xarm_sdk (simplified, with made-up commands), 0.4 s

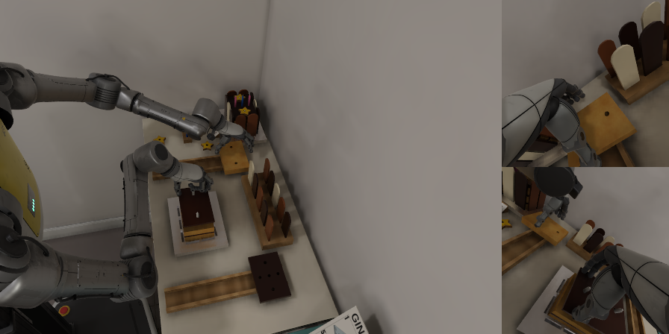R 528 89 130, 0 0 -100, 98 -20 0, 69, tips 11 5 134, 26 90 135, 7 90 135, -11 44 72. L 752 240 79, 0 0 -100, -98 21 0, 104, tips 8 15 130, 25 -118 132, 7 -118 132, -11 -118 129. Base. Camera 314 -623 1105, 34 56 -75, 90 -44 8
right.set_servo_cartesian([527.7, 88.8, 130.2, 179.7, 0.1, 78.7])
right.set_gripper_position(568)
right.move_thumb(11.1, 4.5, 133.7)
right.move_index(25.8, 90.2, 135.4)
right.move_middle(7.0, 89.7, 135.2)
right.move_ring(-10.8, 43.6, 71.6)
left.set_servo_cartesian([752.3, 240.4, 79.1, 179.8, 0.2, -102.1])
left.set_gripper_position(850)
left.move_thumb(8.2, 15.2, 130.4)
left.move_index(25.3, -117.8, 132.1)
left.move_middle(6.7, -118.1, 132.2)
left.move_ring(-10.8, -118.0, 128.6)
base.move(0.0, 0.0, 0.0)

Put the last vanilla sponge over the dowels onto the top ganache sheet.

right.set_servo_cartesian([527.8, 88.1, 100.6, 179.8, 0.1, 78.7])
right.set_gripper_position(397)
right.move_thumb(11.1, 11.8, 134.7)
right.move_index(25.8, 84.2, 135.4)
right.move_middle(7.0, 84.7, 135.1)
right.move_ring(-10.8, 43.6, 68.6)
left.set_servo_cartesian([753.3, 240.6, 50.7, 179.8, 0.1, -102.1])
left.move_thumb(9.2, 10.2, 133.4)
left.move_index(25.3, -111.5, 135.3)
left.move_middle(6.7, -113.1, 135.2)
left.move_ring(-11.8, -113.0, 131.6)
base.move(-0.1, -0.1, 0.0)
